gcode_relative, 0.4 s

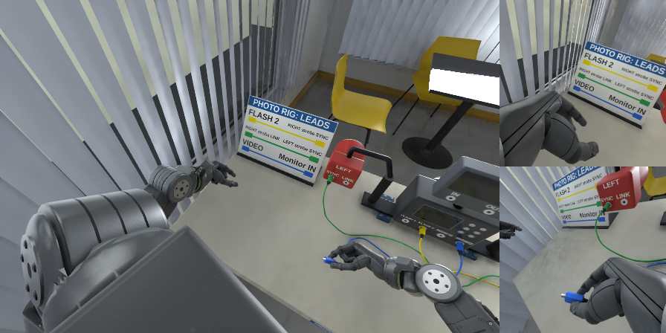R 388 34 110, -69 58 -44, 72 60 -35, 3, tips 13 29 104, 13 51 105, 5 38 53, -9 36 47, -18 35 42. L 359 362 179, 56 -53 -64, -56 -81 17, 16, tips 13 -20 105, 13 -60 106, 5 -36 62, -8 -34 56, -18 -33 50. Base. Head 44 49. Camera 108 55 687, 47 46 -75, 69 -72 0

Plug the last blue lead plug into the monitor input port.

T1 G91 G1 X42.6 Y-37.0 Z24.0 A-7.0 B8.8 C-21.1 S0.0
T1 M100 (thumb) 0.8 2.1 -0.8
T1 M100 (index) 0.6 -2.4 -0.8
T2 G91 G1 X-0.1 Y-0.4 Z0.1 A0.0 B0.0 C0.0 S15.7
